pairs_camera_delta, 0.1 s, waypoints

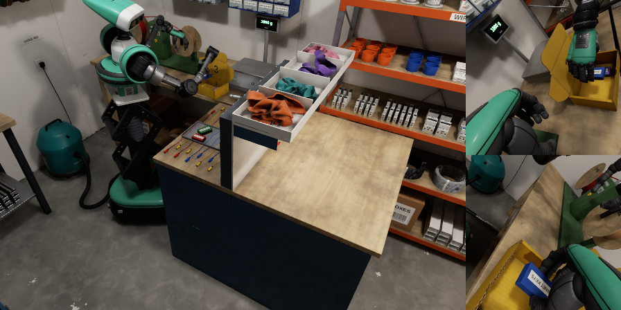R -187 -537 2259, 12 68 72, -75 -41 51, 35, tips 16 20 124, 21 71 126, 4 71 125, -13 66 121, -27 67 109. L -351 -723 2287, 6 77 64, -99 12 -5, 35, tips 15 -22 124, 21 -71 126, 4 -72 125, -12 -72 121, -27 -74 109. Base. Camera 1982, 1 -78 -63

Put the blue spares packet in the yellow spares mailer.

R: position x=+6 y=+17 z=+20 rotation rx=+0.0 ry=+0.0 rz=+0.1 grip=-15 thumb thumb_x=-1 thumb_y=+11 thumb_z=-2 index index_x=+0 index_y=-7 index_z=-1 middle middle_x=+0 middle_y=-4 middle_z=-1 ring ring_x=+0 ring_y=-1 ring_z=+0 little little_x=+0 little_y=+0 little_z=+0 | L: position x=-1 y=+0 z=+0 grip=+1 thumb thumb_x=+0 thumb_y=+0 thumb_z=+0 index index_x=+1 index_y=+0 index_z=+0 middle middle_x=+0 middle_y=+1 middle_z=+0 ring ring_x=+0 ring_y=+1 ring_z=+1 little little_x=+0 little_y=+1 little_z=+0 | base forward=+0 left=+0 turn_left=+0.0
